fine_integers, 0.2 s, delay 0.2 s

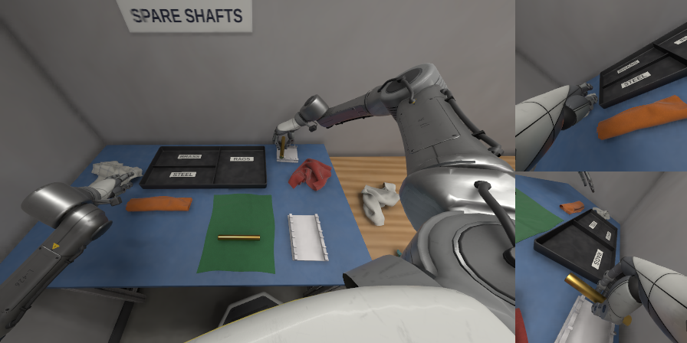R 716 -342 81, 1 0 -100, 42 91 0, 13, tips 16 35 134, 24 64 135, 6 64 136, -12 64 131. L 572 304 113, 8 0 -100, -100 1 -8, 38, tips 30 -104 102, 29 -155 105, 5 -162 115, -19 -156 105. Base. Head -18 48. Camera 132 -25 629, 63 -21 -75, -31 -95 0
71603,-34213,8072,6757,30598,-9,1295,1596,3467,13391,2447,6392,13534,632,6371,13562,-1186,6405,13132,57157,30449,11291,-21699,21861,-926,3800,3033,-10425,10155,2908,-15482,10482,466,-16209,11477,-1887,-15625,10494,0,0,0,-3129,8382

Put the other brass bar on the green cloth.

67088,-31208,9616,8138,30358,-37,0,1650,5592,12642,2292,5203,13112,573,5726,13309,-1171,6057,13019,57135,30429,11324,-21702,21863,-928,3810,2990,-10416,10188,2912,-15489,10473,466,-16549,11034,-1882,-15626,10491,22,-5,-1,-3104,8382
